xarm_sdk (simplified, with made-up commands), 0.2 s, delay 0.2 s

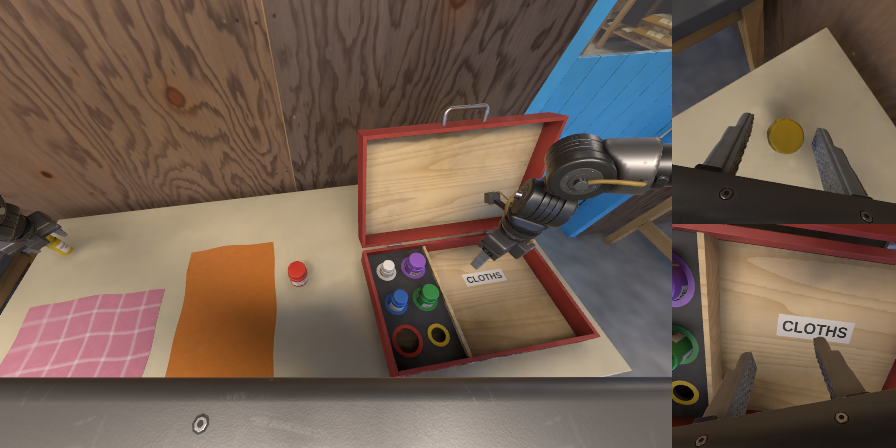R 418 -370 127, 0 0 -100, 49 -87 0, 57. L 507 828 63, 29 40 -87, 81 -59 0, 58. Base. Head 0 54. Camera 124 0 674, 59 0 -81, 0 -100 0
right.set_servo_cartesian([417.9, -370.4, 126.9, 179.9, -0.2, 29.7])
right.set_gripper_position(439)
left.set_servo_cartesian([507.4, 827.9, 62.5, -179.7, -29.8, 53.8])
left.set_gripper_position(448)
base.move(0.0, 0.0, 0.0)
head.move(0.0, 54.0)

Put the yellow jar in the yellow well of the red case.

right.set_servo_cartesian([417.7, -370.7, 126.8, 180.0, -0.2, 29.7])
left.set_servo_cartesian([507.5, 828.4, 61.4, -179.7, -29.8, 53.8])
left.set_gripper_position(139)
